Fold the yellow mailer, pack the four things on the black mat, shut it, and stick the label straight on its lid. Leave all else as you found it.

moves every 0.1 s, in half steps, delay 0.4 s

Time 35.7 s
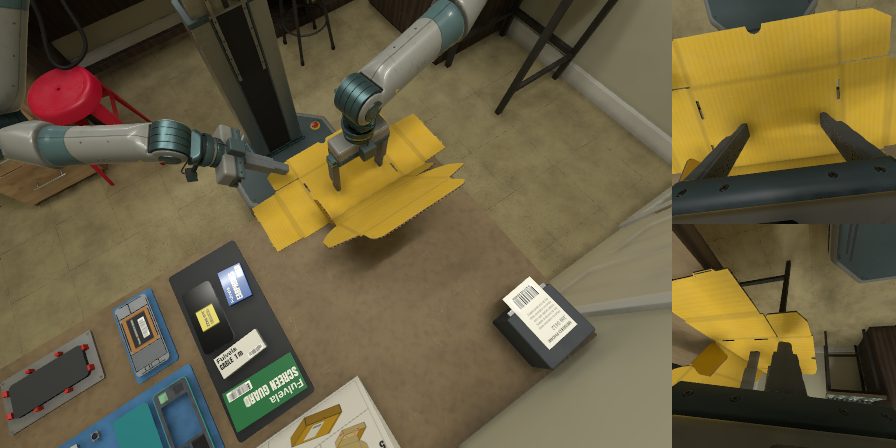C568 R456670352570570514482499598000e324614343 L501677350500600500583500555117e557596412

R513534561504576498500
R534554550501566497500
R553568530499550498500
R567574506500534500500
R560562492500518500500
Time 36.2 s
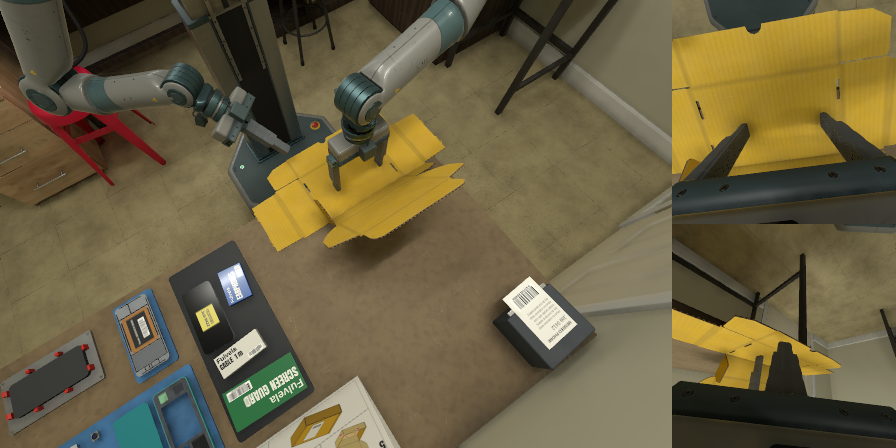C568 R455671366571567478533495594000e324633392 L501677350500600500583500555117e557596412

R540538489
R519518494
R507506501500502500500
hold
R501500502
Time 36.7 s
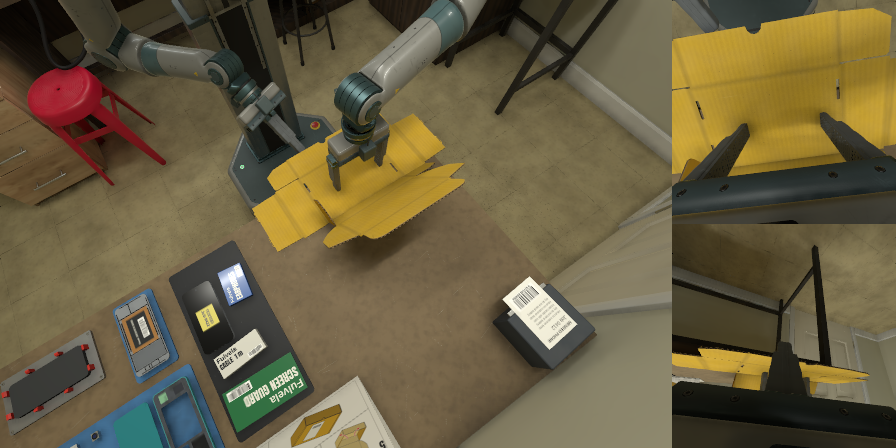C568 R464682371561566457562494578000e343639429 L501677350500600500583500555117e557596412

hold
R500486500500496500500
R498464501501488502500
R501442497499478503500
R505428493499472503500
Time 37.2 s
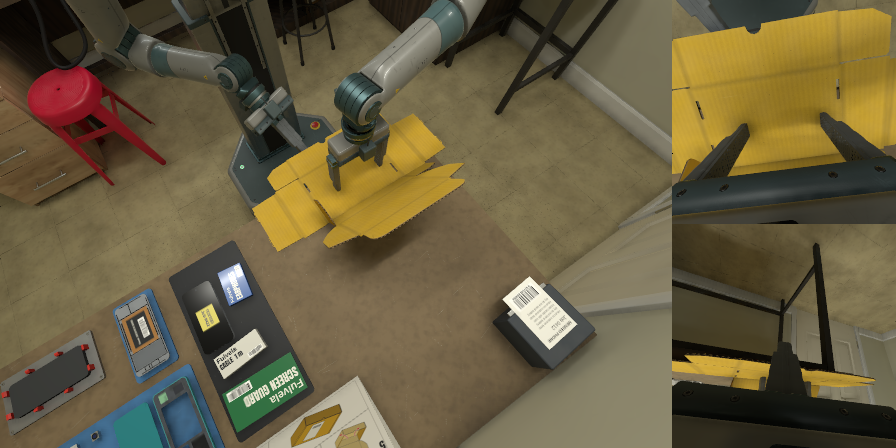C568 R467685371560566456563494577000e347640430 L501677350500600500583500555117e557596412

R511426483499468503500
R519426473498464501500
R525432466498462501500 L501518506
R529438457497460499500
R534448449497462499500
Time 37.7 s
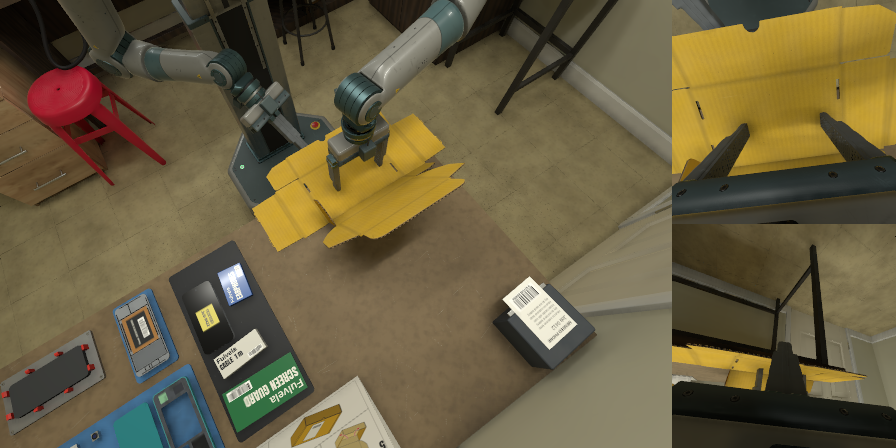C568 R467678371563567461557495582000e344641422 L501677350500600500583500555117e557596412

R538460445496464497500
R542472440496468497500
R545486436497474495500
R544502435498480496500
R542518436
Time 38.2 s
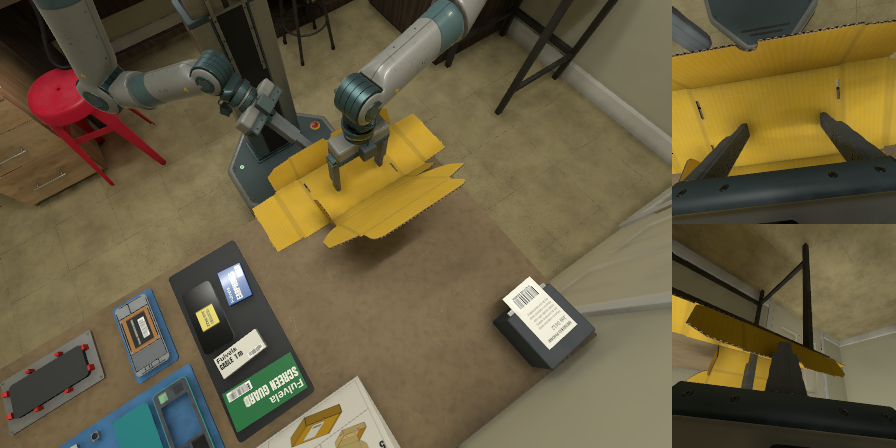C568 R471667364570568477535495594000e344643394 L501677350500600500583500555117e557596412

R522514465499498498500
R488494516497506499500
R458486564498518501500
R435498598501532502500
R432514588501524502500
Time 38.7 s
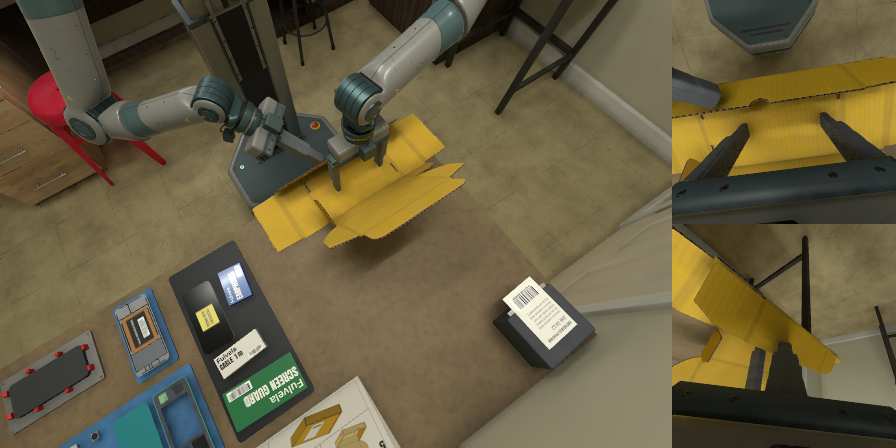C568 R479665353574567490517496598000e348640370 L501677350500600500583500555117e557596412

R434516550499492503500
R441512510497456504500
R443508484496432505500
R442508473497420504500
R439506472497418504500
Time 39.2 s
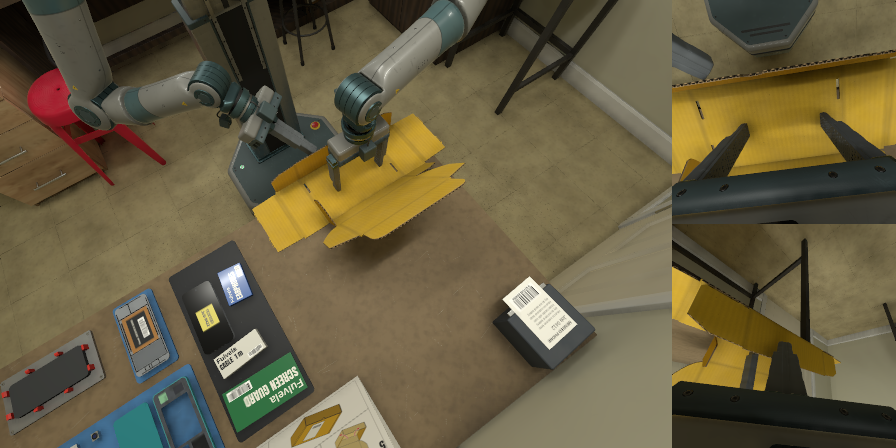C568 R472665362572567482528496596000e343642386 L501677350500600500583500556117e557596412

R436506467497420504500
R436508462497424506500
R435514453497432506500
R434522443496442509500
R451516431497458506500
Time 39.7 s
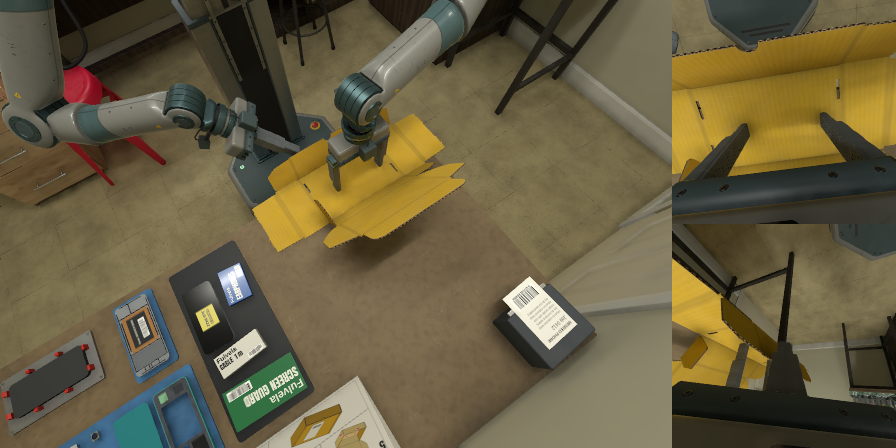C568 R461668362572569508490499599000e328625356 L501677350500600500583500555117e557596412

R484500422498474505500
R523486421
R553478427
R575480445501498502500
R588484465501498506500
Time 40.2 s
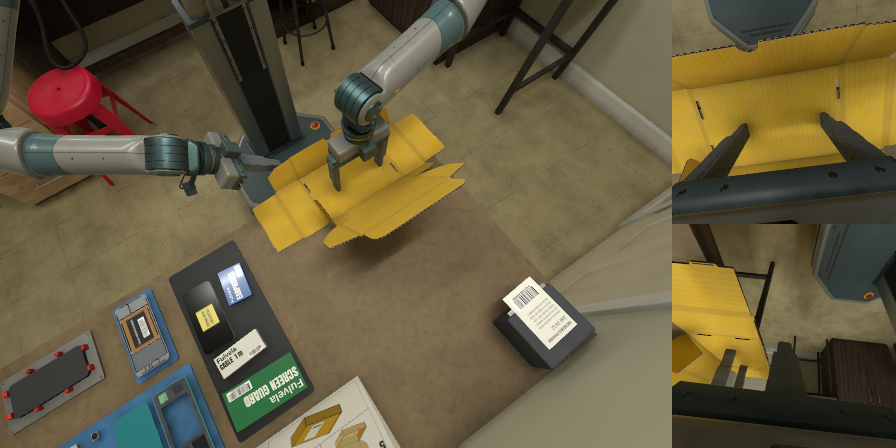C568 R449671353559572535448500586000e327604331 L501677350500600500583500555117e557596412

R597492490501498511500
R600500511500498516500
R590510535497496520500
R576520554496496523500
R551526568495496521500
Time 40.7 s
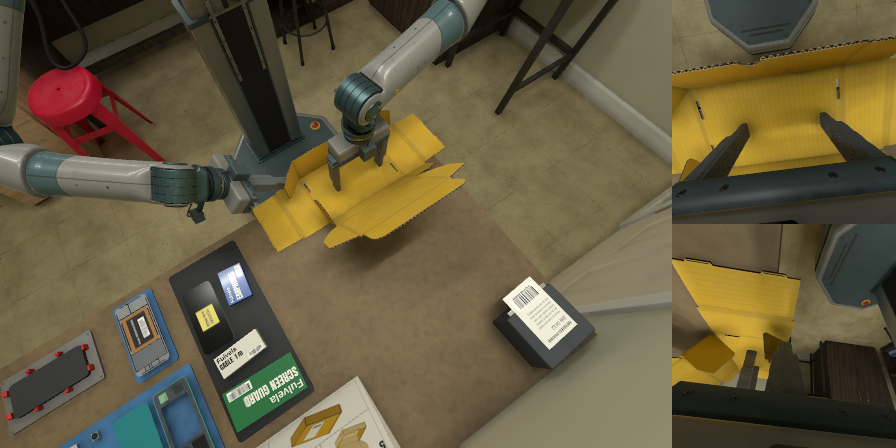C568 R456669340556573539443499582000e337604324 L501677350500600500583500555117e557596412

R530526570496498518500
R512520559499498514500
R503512539
hold
R500502509
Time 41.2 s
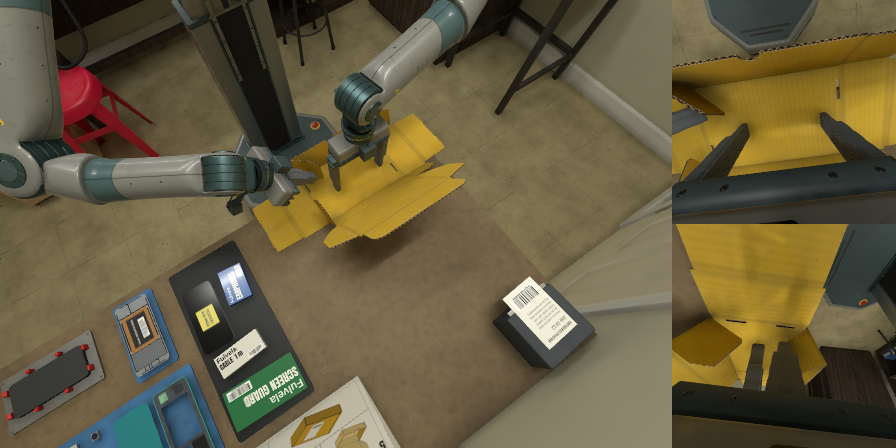C568 R473670345546579540442493581000e359611320 L501677350500600500583500555117e557596412

R501500506500500500500
hold
hold
hold
R484486468501502490500
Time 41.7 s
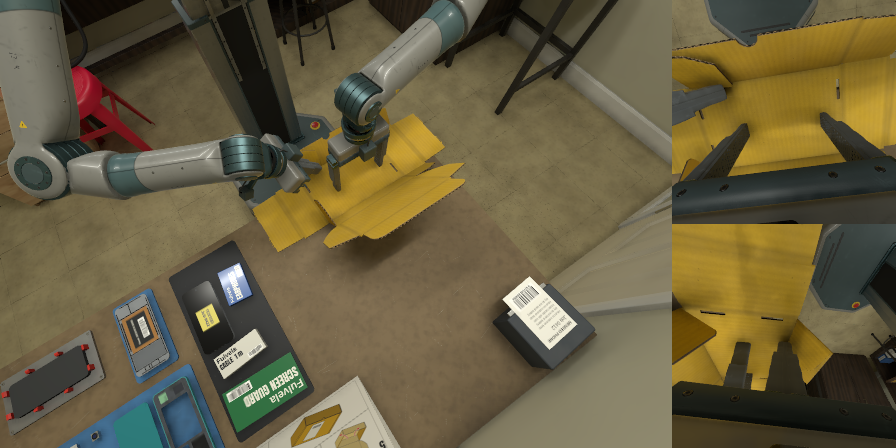C568 R475673353540583540442489580000e364614321 L501677350500600500583500555117e557596412

R467470432501504481500
R443452410501506477500
R432438414499506478500 L501514506
R439426435495504487500 L501496506
R462418460491502496500 L505478509498500501470
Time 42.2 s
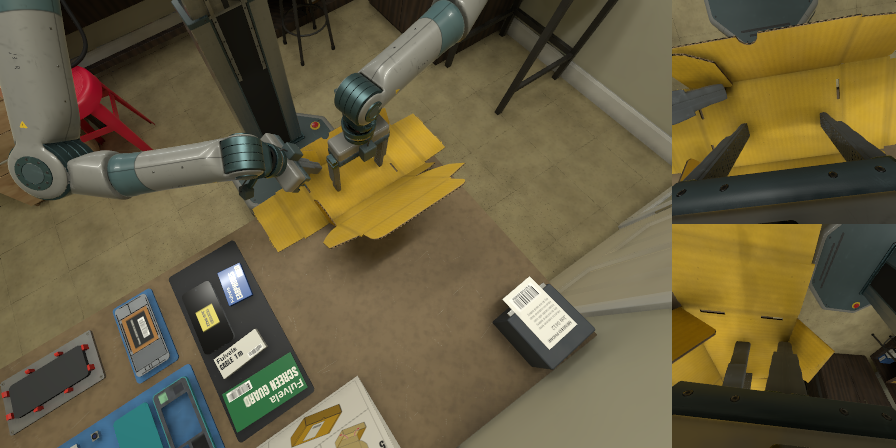C568 R475673353540582540441490580000e364614321 L501677350500600500583500555117e557596412

R509428484487502505500 L523468521490500508500
R554446502485502510500 L545464532479500516460
R595478518486502512500 L566470546473500522468
R617506529486502512500 L575476550469500526460
R622538538485502510500 L582480549468500529472e577474663
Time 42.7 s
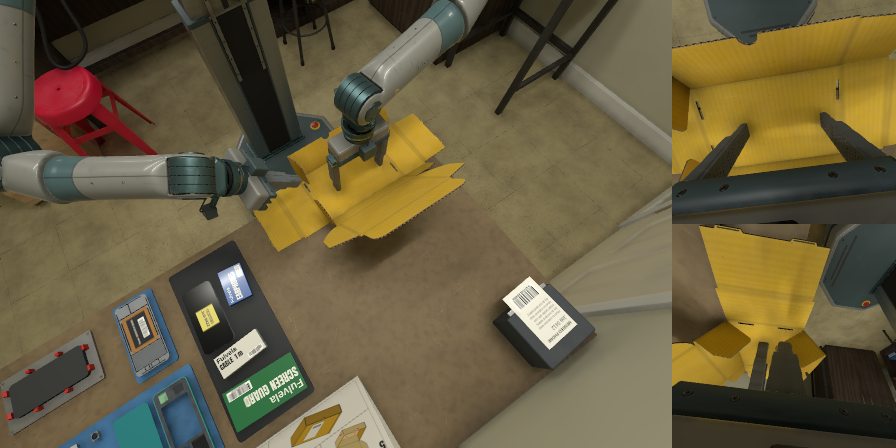C568 R464662338551578537443498582000e346604319 L501677351500600500583500555118e558596413

R618560544484502509500 L588484547468500534479
R610578551482502505500 L600488548472500541500
R601586551481504503500 L613494547473502547491
R572576540 L626500538475502550500
R540562523 L632504523475502550495
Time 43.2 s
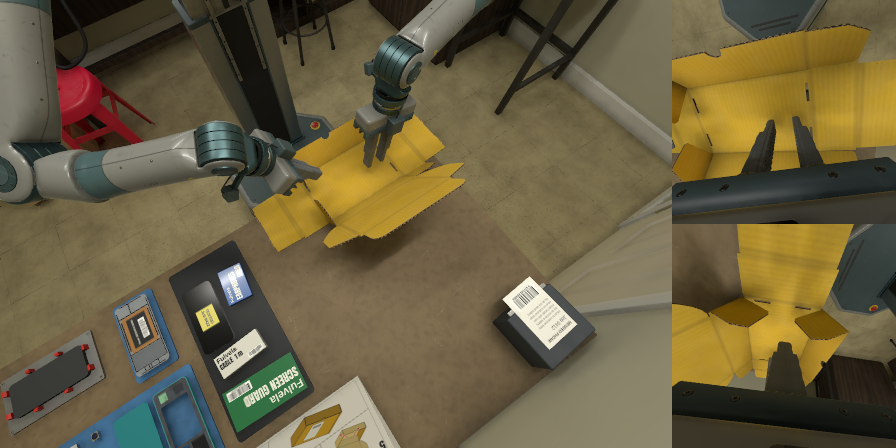C568 R478657340546584530444501583000e365607315 L511672357489598486582517554028e572593436

R514548508 L628508496477500545500
R503542501 L619512466481500536500
R497530499 L597516435487500526500
L570518411
L525518397495502507500
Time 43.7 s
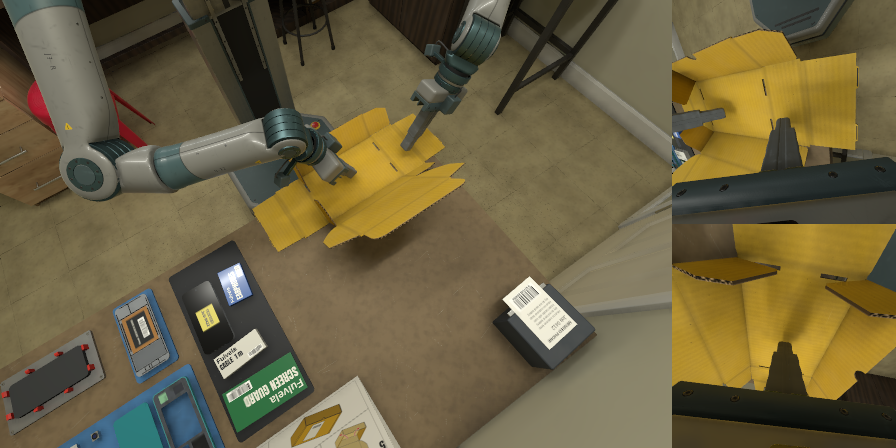C568 R498672349543588520445507583000e385617322 L534671366458585469571552547000e580586466

L484514392
L466508418
L471504452
hold
hold
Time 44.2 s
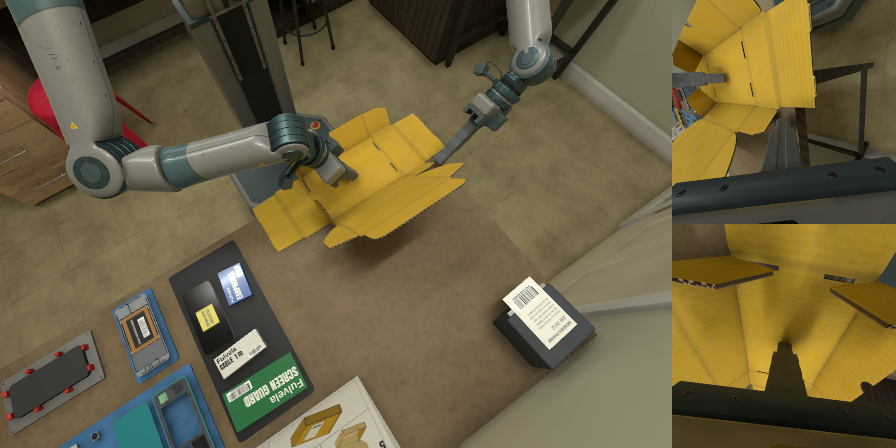C568 R499676349544588520446508584000e385618323 L553674355443573462560568541000e576593458

hold
hold
hold
L497498499
L496498497
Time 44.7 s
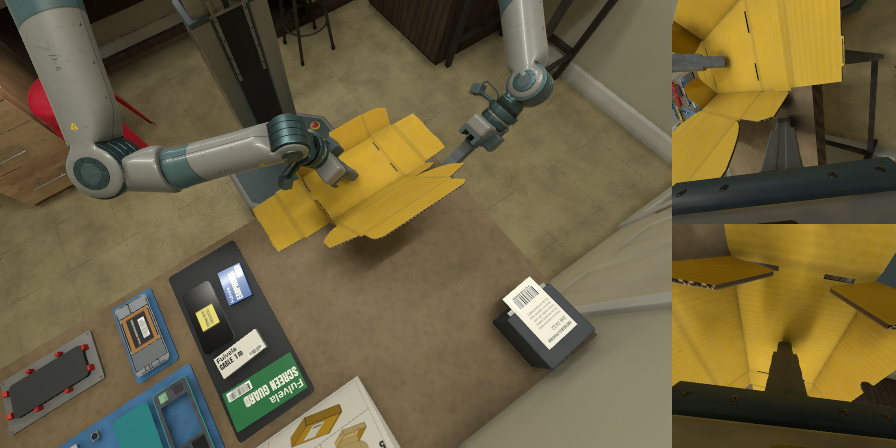C568 R499676349544587520446508584000e385618323 L549675345443573462561568541000e573596449

hold
hold
hold
L485486522
L470474542
L457464558
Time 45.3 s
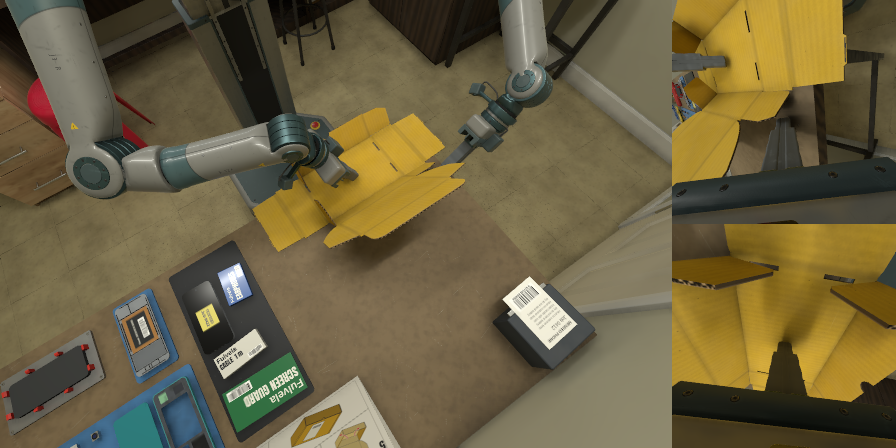C568 R499676349544587520446508584000e385618323 L549675345443573462561568541000e573596449

L449460560500498500500
L437464551497498499500
L427468538495496496500
L418474520492496490500e510482535
L413482504490494485500e508486514
L413494487488494479500e501496493
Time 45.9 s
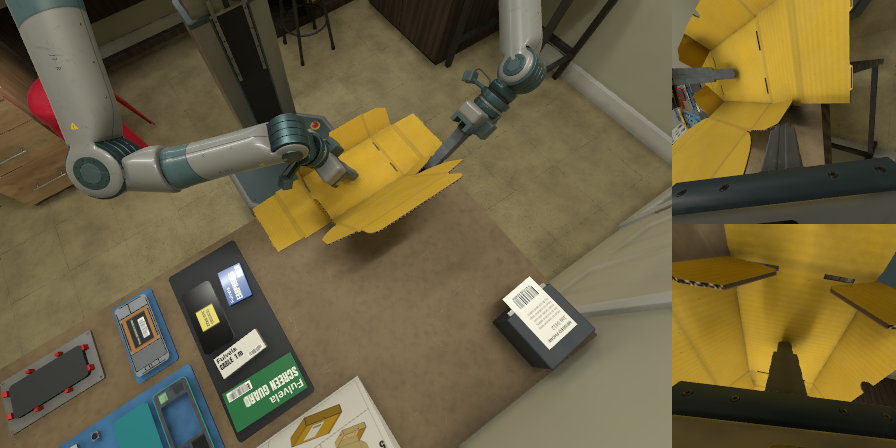C568 R499676349544587520446508584000e385618323 L543671351444573462561568541000e576593457

L416506471488492475500
L427518456490492474500
L441526443490490474500
L463530438491490475500
L479530441492492477500
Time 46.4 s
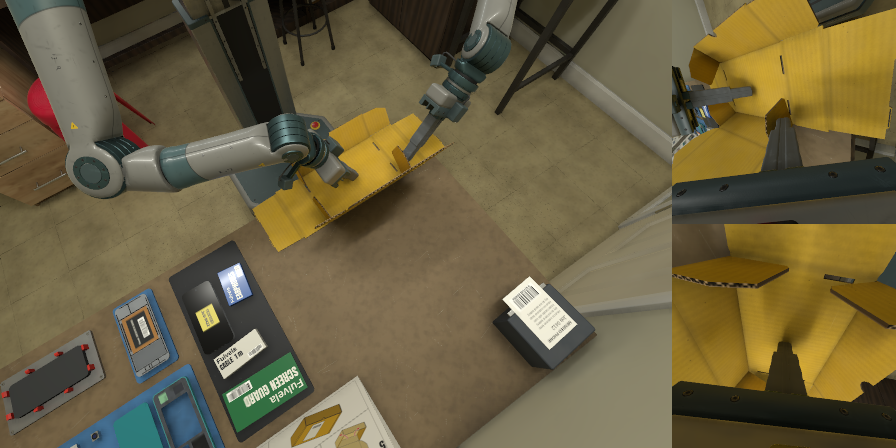C568 R499676349544588520446508584000e385618323 L529667355451576456565565540000e578590464

L492520456494494485500
L501510481497498495500
L519490526503504510500
L538472564509508525500
L566466594512512534500e538448584
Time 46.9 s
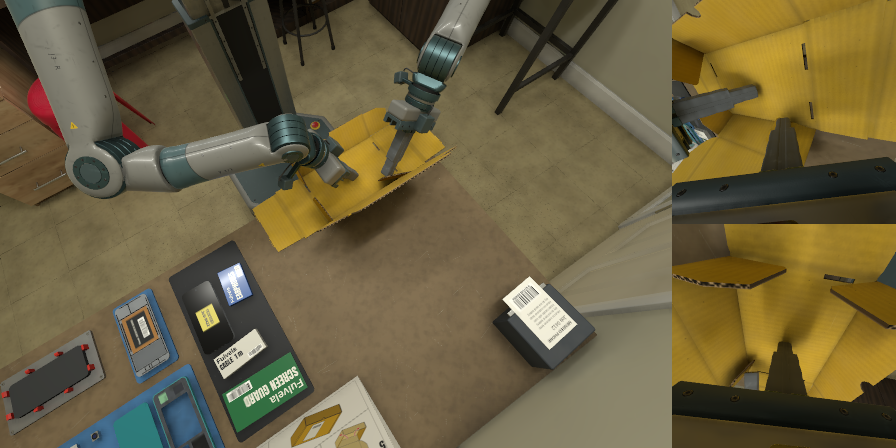C568 R499676349544587520446508584000e385618323 L519671347466579450572556540000e573597455

L585470604514512538500e532454594
L590484613512512534500
L583496617511510528500
L552508627509508520500
L519512633508506514500
